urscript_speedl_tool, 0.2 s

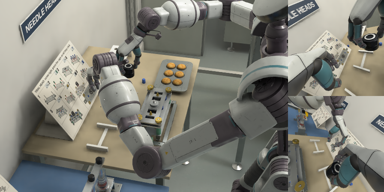R -102 1132 1578, -3 100 2, -90 -1 -44, 46, tips 22 25 153, 34 91 154, 9 91 154. L -231 1156 1440, 0 100 0, 61 0 -80, 38, tips 21 -29 153, 34 -87 154, 9 -87 154. Base. Camera 1349, -2 64 77, 100 3 0

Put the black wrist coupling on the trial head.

speedl(in_tool([0.222, -0.040, 0.018, -0.04, -0.01, -0.70]), a=5) # right
rq_move(189) # right
set_thumb([0.000, 0.000, 0.000]) # right
set_index([0.000, 0.000, 0.000]) # right
set_middle([0.000, 0.000, 0.000]) # right
speedl(in_tool([0.000, 0.000, 0.000, 0.00, 0.00, 0.00]), a=5) # left
rq_move(173) # left
set_thumb([0.000, 0.000, 0.000]) # left
set_index([0.000, 0.000, 0.000]) # left
set_middle([0.000, 0.000, 0.000]) # left
set_base([0.000, 0.000, 0.00])
